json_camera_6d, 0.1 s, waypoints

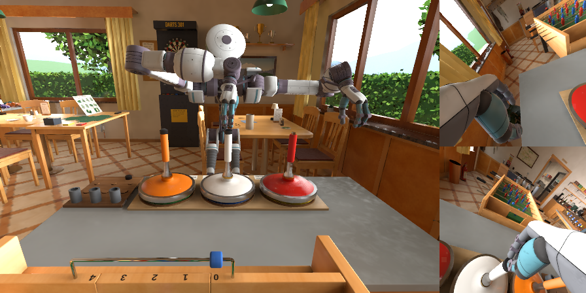R 42 -98 894, -1 96 29, -25 28 -93, 2, tips 22 49 151, 30 70 153, 6 73 153. L 605 -114 974, 0 96 30, -35 -28 89, 50, tips 22 -23 153, 30 -93 155, 6 -94 154. Base. Camera 505, 1 -96 -29
{"right": {"position": [0.042, -0.098, 0.894], "rotation": [0.968, 0.084, -0.236, -0.250, 0.277, -0.928], "gripper": 0.002, "thumb": [0.022, 0.049, 0.151], "index": [0.030, 0.070, 0.153], "middle": [0.006, 0.073, 0.153]}, "left": {"position": [0.605, -0.114, 0.974], "rotation": [-0.937, 0.103, -0.334, -0.350, -0.278, 0.895], "gripper": 0.050, "thumb": [0.022, -0.023, 0.153], "index": [0.030, -0.093, 0.155], "middle": [0.006, -0.094, 0.154]}, "base": [0.000, 0.000, 0.000]}

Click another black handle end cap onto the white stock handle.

{"right": {"position": [0.042, -0.092, 0.896], "rotation": [0.964, 0.086, -0.250, -0.264, 0.279, -0.923], "gripper": 0.000, "thumb": [0.023, 0.057, 0.148], "index": [0.030, 0.064, 0.151], "middle": [0.006, 0.070, 0.152]}, "left": {"position": [0.605, -0.114, 0.973], "rotation": [-0.941, 0.102, -0.323, -0.339, -0.283, 0.897], "gripper": 0.051, "thumb": [0.023, -0.024, 0.153], "index": [0.030, -0.094, 0.155], "middle": [0.006, -0.093, 0.154]}, "base": [0.000, 0.000, 0.001]}
